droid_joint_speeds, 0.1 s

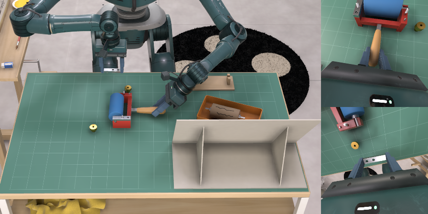R joints 85 36 -85 120 -93 94 -90, 367 -101 77, 1 0 -100, -12 -99 0, 61. L joints 56 29 -57 80 -89 67 -65, 541 44 19, 6 -69 -72, -98 10 -18, 25. Torso joints 343. Base. Camera 1904 -114 1344, -72 9 -69, 11 99 2

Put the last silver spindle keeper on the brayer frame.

[0.01, -0.35, -0.01, -0.76, -0.06, -0.01, -0.42, 0.53, 0.00, 0.00, 0.00, 0.01, 0.00, 0.00, 0.01, 1.00, 0.000, 0.000, 0.000, 0.00]
